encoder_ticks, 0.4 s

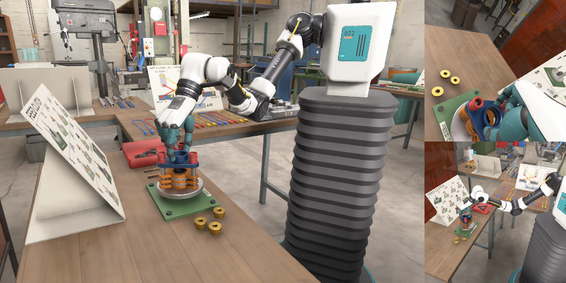R joints 34 20 89 15 -85 7, 584 -372 124, -1 1 -100, 99 -14 -1, 24, tips 14 20 124, 15 74 125, 6 45 63, -10 43 56, -22 42 51. Torso joints 396. Base. Camera 1135 -44 373, -87 -38 -33, -40 92 1
2430,2277,3055,2224,1082,2122,24,14,20,124,15,74,125,6,45,63,-10,43,56,-22,42,51,396,0,0,2048

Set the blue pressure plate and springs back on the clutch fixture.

2413,2272,3040,2220,1113,2118,9,15,48,116,19,45,116,6,45,63,-11,42,56,-22,42,51,397,0,0,2048
